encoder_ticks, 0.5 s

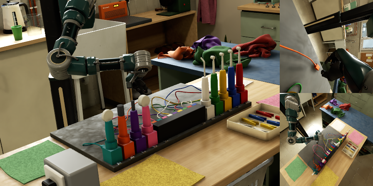R joints -31 47 23 109 99 -95 -146, 276 -299 68, 41 40 -82, -71 71 0, 13, tips 15 27 124, 15 67 126, 7 43 74, -10 40 66, -21 39 60. Torso joints 782. Base. Camera 155 -2103 710, 6 94 -34, 99 -9 -8
1695,2580,2312,3290,3179,963,386,13,15,27,124,15,67,126,7,43,74,-10,40,66,-21,39,60,782,0,0,2048

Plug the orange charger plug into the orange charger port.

1733,2569,2246,3212,3157,970,333,13,15,27,125,15,66,126,6,43,74,-10,40,66,-21,39,60,782,0,0,2048
